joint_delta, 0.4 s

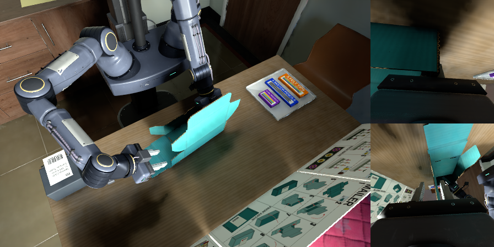R joints 46 66 66 64 -28 80 -82, 568 -219 143, -5 75 -66, -100 -1 7, 40. L joints -50 59 -38 122 20 -15 14, 478 97 26, 57 6 -82, -11 99 0, 9. Torso joints 491. Base. Camera 865 -319 847, -44 30 -85, 53 85 2

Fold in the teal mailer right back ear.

R519513423508556414796460 L499504500501503494502495 B500500500
